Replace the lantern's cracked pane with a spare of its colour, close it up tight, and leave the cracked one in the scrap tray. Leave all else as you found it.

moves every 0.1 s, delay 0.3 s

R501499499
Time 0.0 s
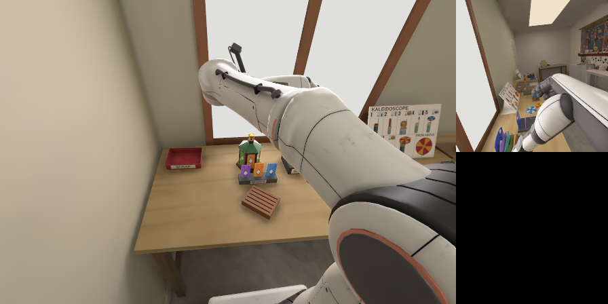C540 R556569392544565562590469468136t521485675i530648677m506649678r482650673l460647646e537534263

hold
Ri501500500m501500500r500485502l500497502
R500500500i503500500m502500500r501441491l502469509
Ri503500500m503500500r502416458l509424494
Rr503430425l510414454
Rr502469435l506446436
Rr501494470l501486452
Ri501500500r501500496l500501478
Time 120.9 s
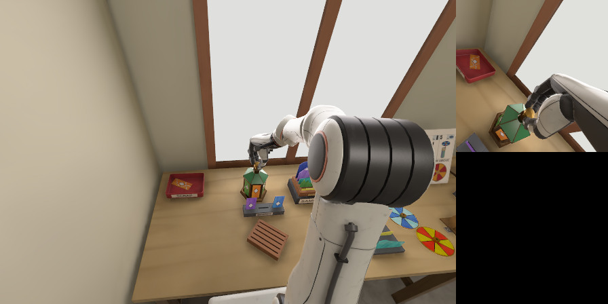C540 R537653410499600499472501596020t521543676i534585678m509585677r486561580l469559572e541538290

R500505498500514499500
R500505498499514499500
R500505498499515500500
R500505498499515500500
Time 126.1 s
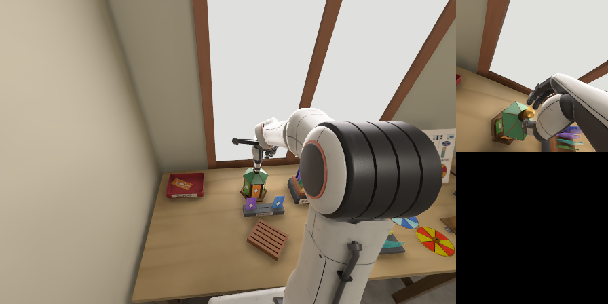C540 R537653409500600499508501600040t522536676i534598678m509597678r486557594l470555585e537537286

R501499500501486501500
R501499500500484501500
R501499499500482501500
R501499500500481501500
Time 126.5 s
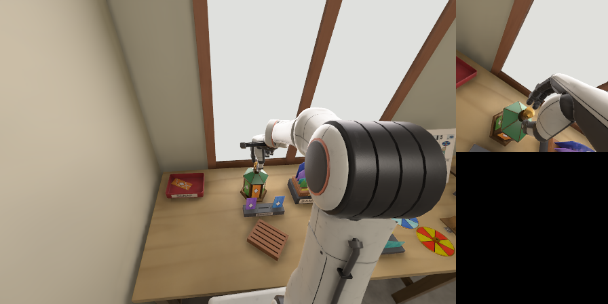C540 R537653409501600500486500599040t522536676i534598678m509597678r486557594l470555585e539537287

R501499500500478501500
R500499500500474501500
R500499500500469501500
R501499500500463501500
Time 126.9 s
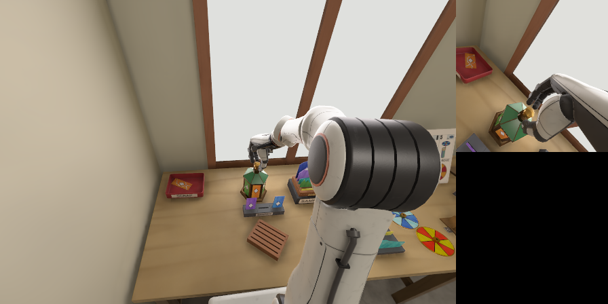C540 R537653409501600500460501592040t522536676i534598678m509597678r486557594l470555585e541539291

R501499500499458501500
R501500499499455501500
R501500499499453501500
R501500500498452501500
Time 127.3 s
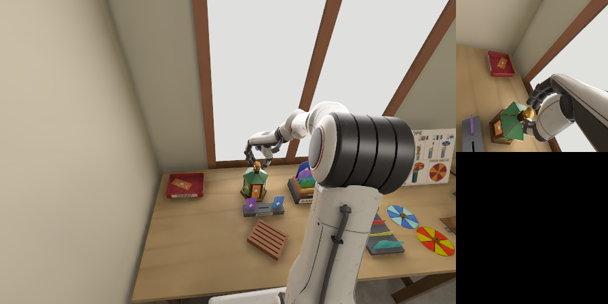C540 R537652410501600501418501557040t522536676i534598678m509597678r486557594l470555585e546544303

R500501500498454500500
R500501499498462500500
R500500498498473500500
R500500499498486500500
